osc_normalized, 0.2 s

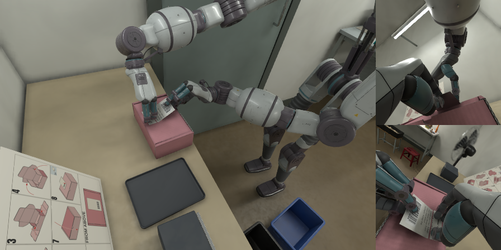R 835 -4 900, 0 2 -100, -3 100 2, 22, tips 22 37 152, 30 78 154, 6 81 154. L 752 -20 912, 91 20 -38, -33 -24 -91, 0, tips 22 -49 152, 25 -66 153, 9 -56 79. Base. Camera 892 565 1474, -24 -62 -75, -96 28 7

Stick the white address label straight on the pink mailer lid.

[0.000, 0.000, 0.000, 0.000, 0.000, 0.000, 0.75, -0.003, -0.009, 0.007, 0.000, 0.008, 0.000, 0.000, 0.000, 0.000, 0.001, 0.003, 0.003, 0.000, 0.000, 0.000, 1.00, 0.003, 0.007, 0.006, 0.000, 0.000, 0.000, 0.000, 0.000, 0.000, 0.000, 0.000, 0.000]
